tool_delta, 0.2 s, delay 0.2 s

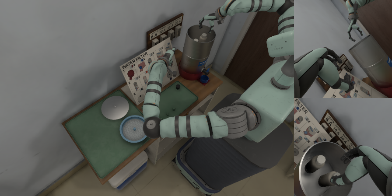R 354 686 956, 0 100 0, -72 0 70, 50, tips 13 8 105, 17 71 105, 3 70 105. L 150 734 763, 37 77 52, -22 62 -76, 23, tips 13 -15 91, 13 -64 92, 6 -36 62. Base. Camera 1870, 0 83 55, 100 0 0

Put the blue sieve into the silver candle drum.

R562476500500500496500t500500500i500500500m500500500 L485560470508493468495t501497499i500503500m500500499 B500500500
